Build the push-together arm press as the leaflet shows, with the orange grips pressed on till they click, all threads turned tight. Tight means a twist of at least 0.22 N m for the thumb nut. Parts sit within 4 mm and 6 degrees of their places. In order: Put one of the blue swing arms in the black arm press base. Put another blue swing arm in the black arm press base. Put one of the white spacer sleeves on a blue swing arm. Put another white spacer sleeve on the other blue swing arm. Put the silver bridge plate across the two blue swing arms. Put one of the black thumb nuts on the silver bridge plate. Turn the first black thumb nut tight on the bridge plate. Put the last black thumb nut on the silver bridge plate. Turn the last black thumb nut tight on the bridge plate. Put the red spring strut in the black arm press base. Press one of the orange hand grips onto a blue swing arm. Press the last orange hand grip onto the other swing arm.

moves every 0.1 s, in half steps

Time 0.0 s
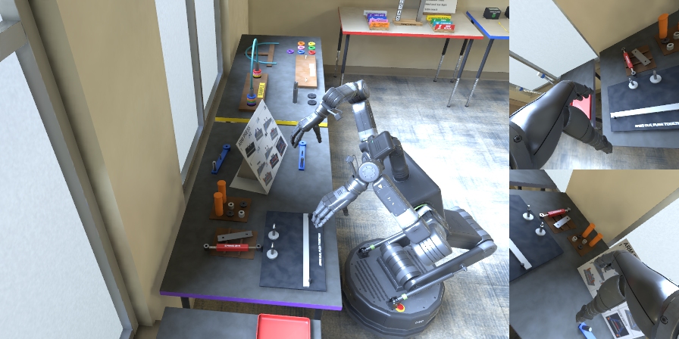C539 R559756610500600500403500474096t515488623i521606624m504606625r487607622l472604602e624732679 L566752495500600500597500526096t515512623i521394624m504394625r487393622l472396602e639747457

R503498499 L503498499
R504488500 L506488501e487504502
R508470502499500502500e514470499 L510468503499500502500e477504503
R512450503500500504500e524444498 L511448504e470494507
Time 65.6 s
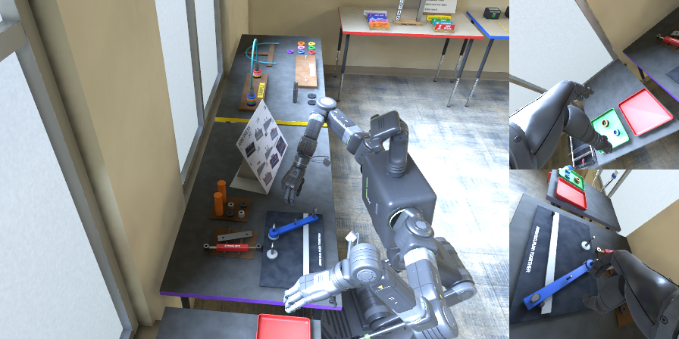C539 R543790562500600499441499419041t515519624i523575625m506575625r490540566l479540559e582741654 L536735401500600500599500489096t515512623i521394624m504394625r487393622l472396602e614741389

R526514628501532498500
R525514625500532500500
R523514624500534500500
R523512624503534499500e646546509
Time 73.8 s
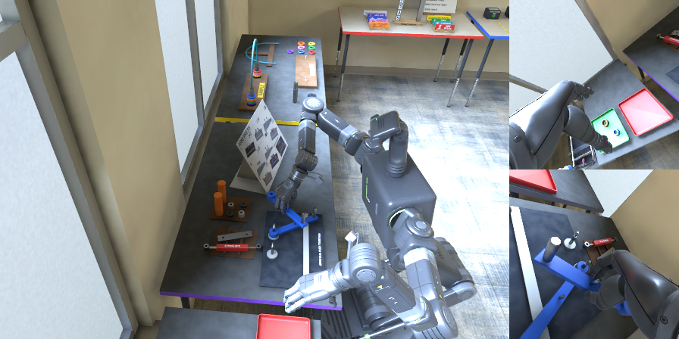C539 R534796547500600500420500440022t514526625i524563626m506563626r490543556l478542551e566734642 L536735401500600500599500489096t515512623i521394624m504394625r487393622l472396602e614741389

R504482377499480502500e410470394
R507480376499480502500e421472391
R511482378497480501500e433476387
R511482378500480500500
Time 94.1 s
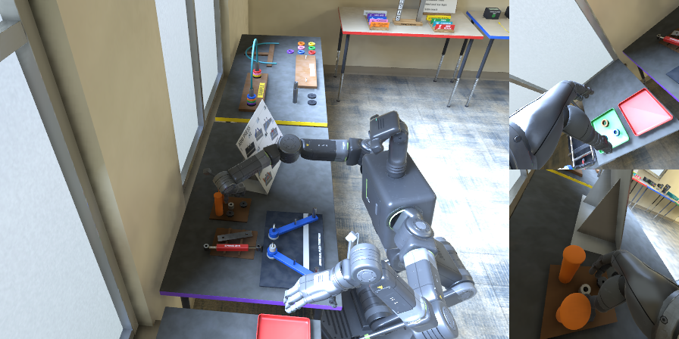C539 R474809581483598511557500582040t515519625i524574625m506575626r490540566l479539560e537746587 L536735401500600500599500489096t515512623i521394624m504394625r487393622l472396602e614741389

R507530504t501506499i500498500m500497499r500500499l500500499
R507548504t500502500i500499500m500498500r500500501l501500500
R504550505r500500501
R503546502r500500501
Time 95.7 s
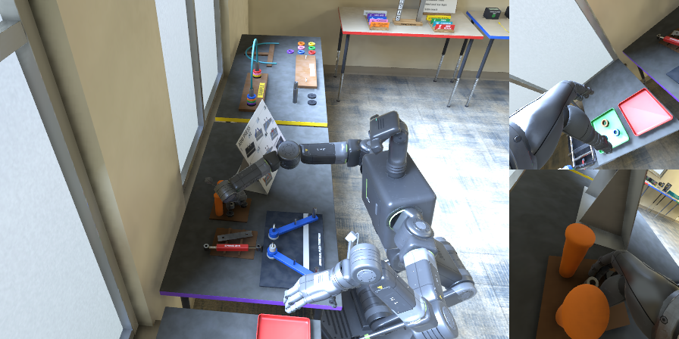C539 R475821582483598512557500582025t515527625i524568625m506566626r490540566l479539560e537754586 L536735401500600500599500489096t515512623i521394624m504394625r487393622l472396602e614741389

Rt500505500i500496500m500494500
Rt500500499i500496500m500499500
R502500501t500499499i500495500
Ri500495500
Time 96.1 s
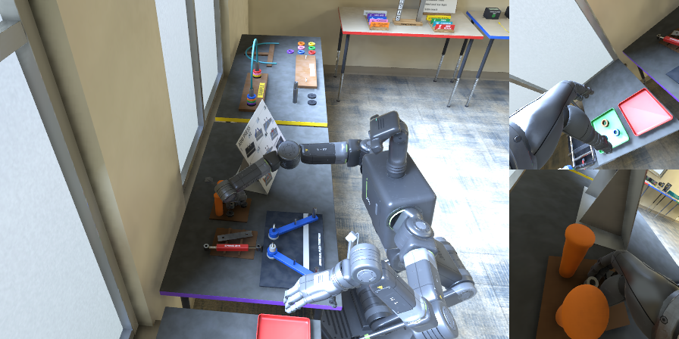C539 R475821582483598512557500582021t515527624i524564625m506564626r490540566l479539560e537754586 L536735401500600500599500489096t515512623i521394624m504394625r487393622l472396602e614741389

Rt500505500i500500499m500496499
Rt501513498i499499499m500494498r500500498l500500498
Rt502515497i499497499m500494498r500500497l500500497
R502496501i499495499r500500497
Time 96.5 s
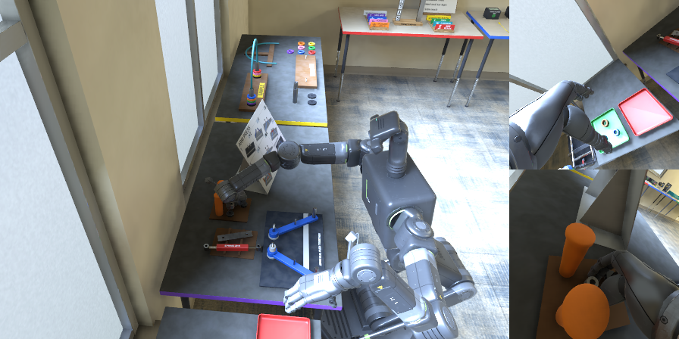C539 R475821582483598512557500582019t515529625i524564625m506563626r490540564l479539558e537754586 L536735401500600500599500489096t515512623i521394624m504394625r487393622l472396602e614741389

R502480501i499493498m500493497r500500497l501500497e499484497
R504460500500498500500t500512496r500500497
R514438492500490500500i499494498r500500497l501501498
R529430480500478500500m500493498r500500497l500500498
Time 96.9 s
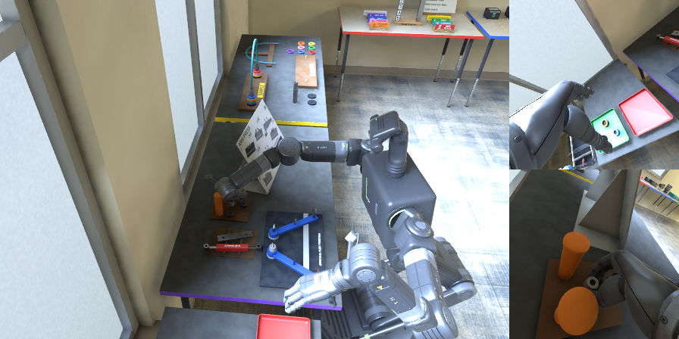C539 R476815581483598511555500583018t515529624i524563625m506562625r490540561l479539555e537749588 L536735401500600500599500489096t515512623i521394624m504394625r487393622l472396602e614741389

R544434461500462500500
R560446447500450500500t501514496i499494498m500492497r500501497l500501498e516436551
R573456434500438500500t501516495i499493498
R580462429500432500500t502517495i499492498m499491496
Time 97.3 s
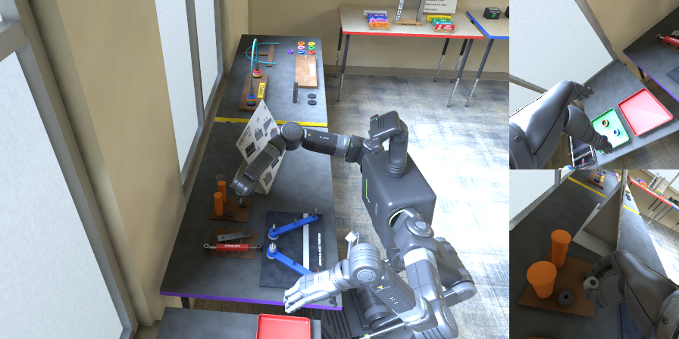C539 R486804571479598506527500596018t515530624i524563625m507562626r490541558l479540552e540736599 L536735401500600500599500489096t515512623i521394624m504394625r487393622l472396602e614741389

R582466426498430499500r499501499l500501499
R582466426498428499500e515456518
R581466427501430498500r500501499
R579468426501430498500
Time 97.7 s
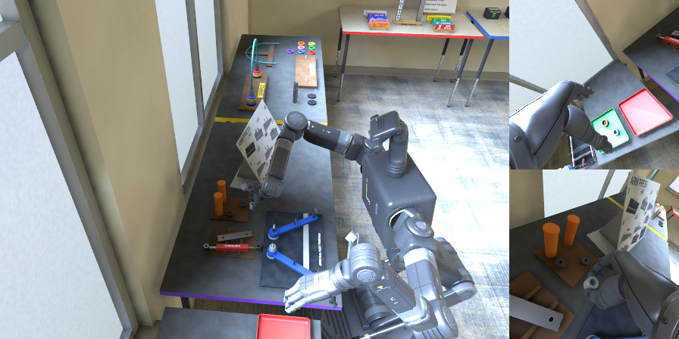C539 R502798556479598496480500598018t515530624i524563625m506562626r490542557l479541551e543728603 L537735401500600500599500489096t515512623i521394624m504394625r487393622l472396602e614741389

R578470428501432498500
R574476432498434499500r500501499l500501499
R565490443498442499500e504482493
R551508454498454499500
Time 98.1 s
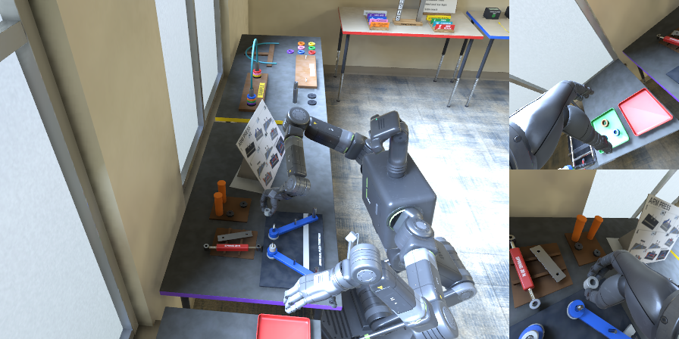C539 R516794543483598488440500580018t515530624i524563625m506562626r490543556l478542551e544723603 L537735401500600500599500489096t515512623i521394624m504394625r487393622l472396602e614741389

R535528470500470500500
R519538484500484500500
R508530495
hold
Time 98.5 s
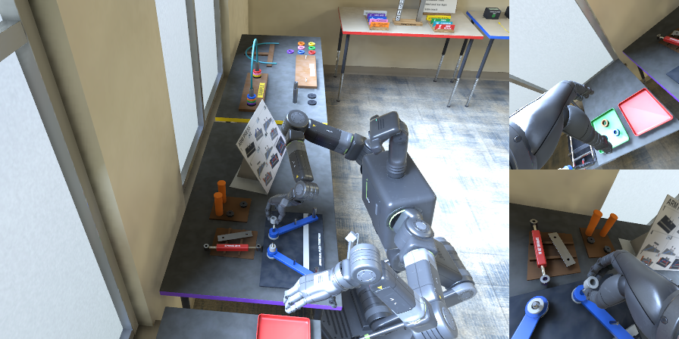C539 R520800538485598486429500571018t515530624i524563625m506562626r490543556l478542550e542726600 L536735401500600500599500489096t515512623i521394624m504394625r487393622l472396602e614741389

hold
hold
hold
R504502500
R508508502
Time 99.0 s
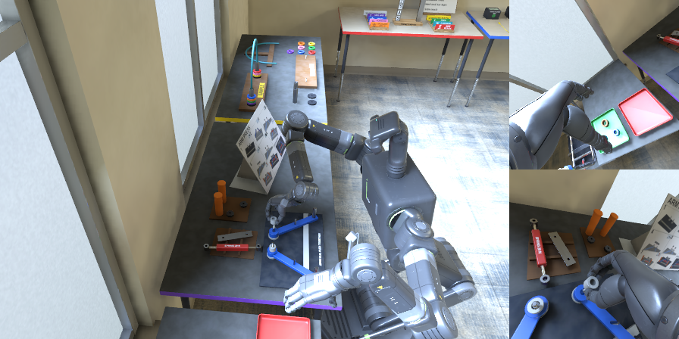C539 R521800538485598485429500571018t515530624i524563625m506562626r490543556l478542550e542726600 L536735401500600500599500489096t515512623i521394624m504394625r487393622l472396602e614741389

R508516502
R505522503
R502526501
R500526500
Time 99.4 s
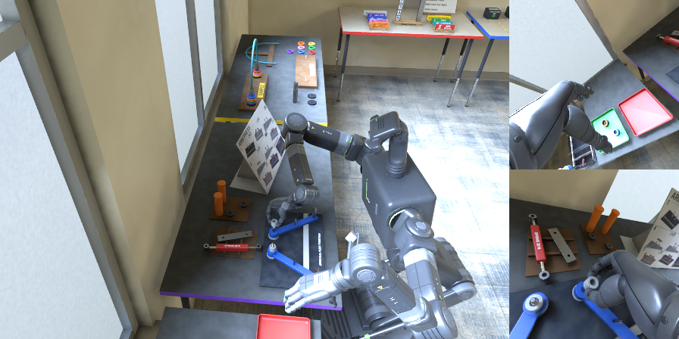C539 R521804538485598485429500571018t515530624i524563625m506562626r490543556l478542550e541729599 L536735401500600500599500489096t515512623i521394624m504394625r487393622l472396602e614741389

R502522501
R502516501e497504493
R502508501
hold
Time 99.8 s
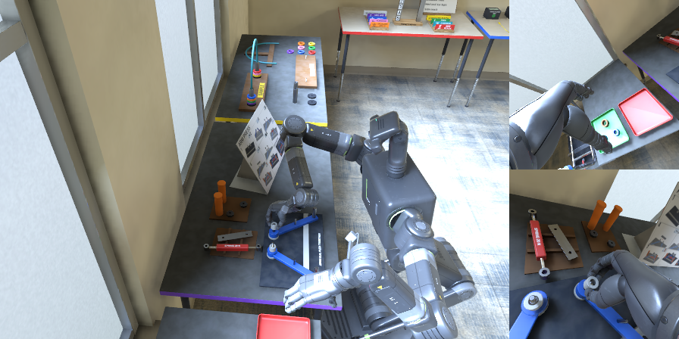C539 R521808538485598485429500571018t515530624i524563625m506562626r490543556l478542550e541731598 L536735401500600500599500489096t515512623i521394624m504394625r487393622l472396602e614741389

hold
hold
R502508504
R502518504
R501524503
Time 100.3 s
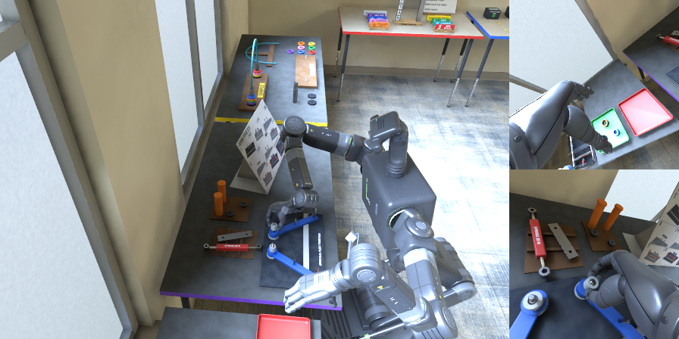C539 R521810538485598485429500571018t515530624i524563625m506562625r490543556l478542550e540732598 L536735401500600500599500489096t515512623i521394624m504394625r487393622l472396602e614741389

R502520501
R501512503
hold
hold
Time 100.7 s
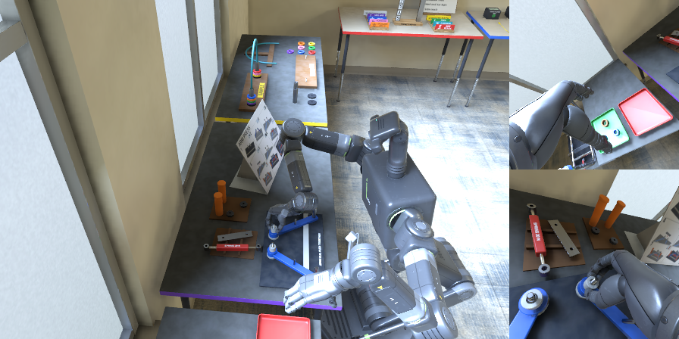C539 R521813538485598485429500571018t515530624i524563625m506562625r490543556l478542550e540734597 L536735401500600500599500489096t515512623i521394624m504394625r487393622l472396602e614741389

Rt501513497i499494498m500494498
R502500501500498500500t500504499i500498499m500498499
Rt500499500i500501500m500501500
Rt500499500i500502500m500502500
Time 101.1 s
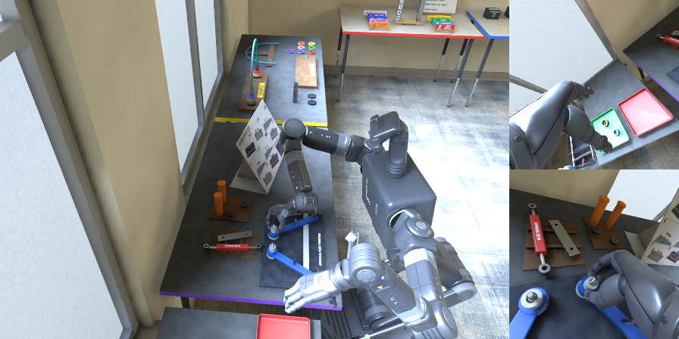C539 R521813538485598486429500570020t515528624i524563625m506562625r490543556l478542550e540734598 L536735401500600500599500489096t515512623i521394624m504394625r487393622l472396602e614741389

Rt500499500i500502500m500502500
R501496503t500498499i500503500m500503500
R501482503t500495499i500505500m500508500r500499502l500499501
R501466503t500489500i500511500m500515500r500497503l501497503
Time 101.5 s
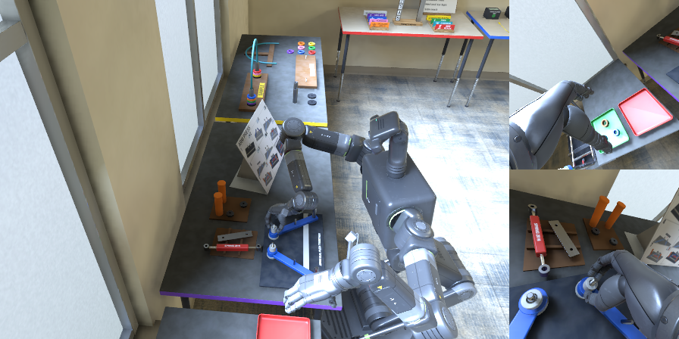C539 R521811538485598485429500570029t515524624i524568625m506568625r490542557l478541551e540733598 L536735401500600500599500489096t515512623i521394624m504394625r487393622l472396602e614741389

R499450502500502500500m500512500r500498506l500499504
R493444500500506500500m500506500r500499504l501498504e509464501
R473450498502512497500t500498500i499503500r500500503l500499505
R450462498503520495500r500500502
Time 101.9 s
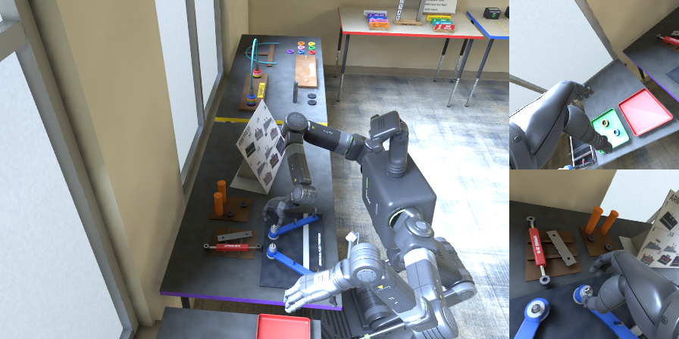C539 R518802538486598487432500574046t515516624i524577625m506577625r490540562l478539557e542727598 L537735401500600500599500489096t515512623i521394624m504394625r487393622l472396602e614741389

R429480497505530491500r500500502l500501503
R416492496508534491500r500500502l501500502
R412502496508536491500r500500502e487516441
R413504497506536490500r500500502e487520436
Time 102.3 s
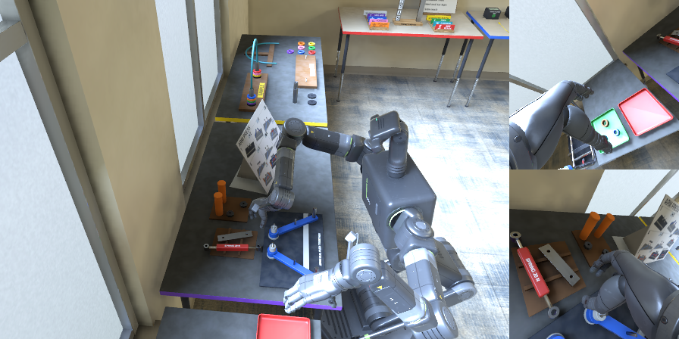C539 R504801537490599494448500586046t515516624i523577625m506577625r490540564l479539559e540729591 L536735401500600500599500489096t515512623i521394624m504394625r487393622l472396602e614741389

R413504497504536489500e489526430
R413506497504536489500
R415512498503536490500
R424522498502532492500
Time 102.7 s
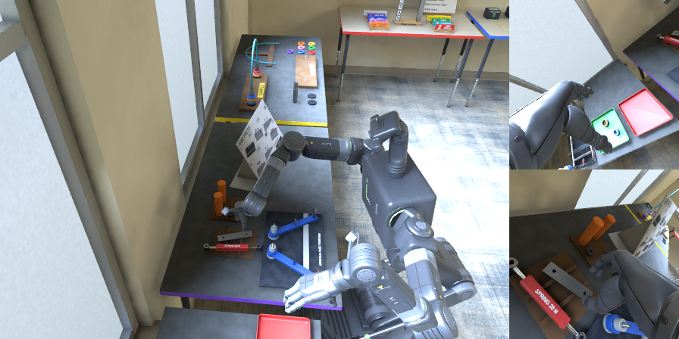C539 R485803536498600499473500596046t515516624i523577625m506577625r490540565l479539559e538736576 L536735401500600500599500489096t515512623i521394624m504394625r487393622l472396602e614741389

R446532500503522495500
R468534502501512498500
R488524504500506500500
hold
